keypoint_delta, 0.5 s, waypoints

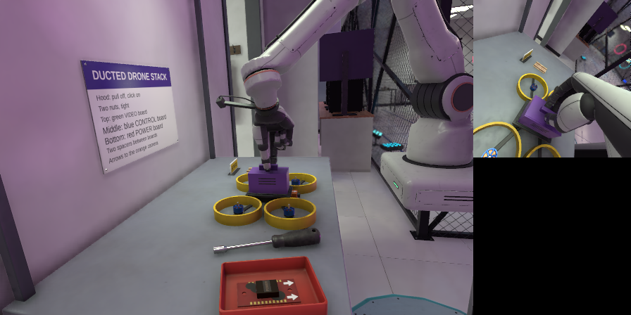R 79 236 825, 0 100 2, 29 -2 96, 7, tips 20 53 176, 34 80 178, 8 81 177, -14 61 79, -31 60 72. Base. Camera 1215, -2 25 97, 100 8 0

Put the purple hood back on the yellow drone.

R498498499504499509500499496t503520493i498491496m500491496r500500500l501500500 B500500500
